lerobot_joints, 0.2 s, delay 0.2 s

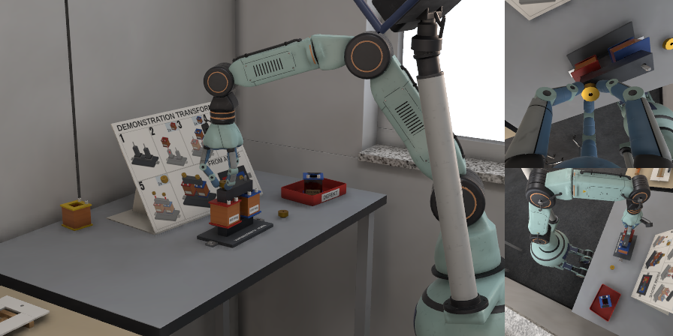R joints -15 16 79 -4 73 167, 503 129 147, 0 0 -100, -87 -49 0, 23, tips 0 -17 146, 19 11 147, -17 10 147. Torso joints 110. Base. Camera -474 1721 717, 47 -84 -28, -87 -49 -1
{"j1.pos": -15.4, "j2.pos": 16.4, "j3.pos": 79.3, "j4.pos": -3.6, "j5.pos": 72.6, "j6.pos": 166.6, "grip.pos": 16, "thumb_x.pos": 0.0, "thumb_y.pos": -17.1, "thumb_z.pos": 146.4, "index_x.pos": 18.8, "index_y.pos": 10.8, "index_z.pos": 146.5, "middle_x.pos": -16.6, "middle_y.pos": 9.9, "middle_z.pos": 146.6, "t1.pos": 110.2, "forward.pos": 0.0, "left.pos": 0.0, "turn_left.pos": 0.0}

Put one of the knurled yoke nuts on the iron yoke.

{"j1.pos": -15.4, "j2.pos": 16.3, "j3.pos": 79.4, "j4.pos": -3.7, "j5.pos": 72.5, "j6.pos": 133.2, "grip.pos": 28, "thumb_x.pos": 0.0, "thumb_y.pos": -27.1, "thumb_z.pos": 146.5, "index_x.pos": 25.5, "index_y.pos": 14.2, "index_z.pos": 146.7, "middle_x.pos": -24.0, "middle_y.pos": 13.8, "middle_z.pos": 146.7, "t1.pos": 110.2, "forward.pos": -0.1, "left.pos": 0.0, "turn_left.pos": 0.0}
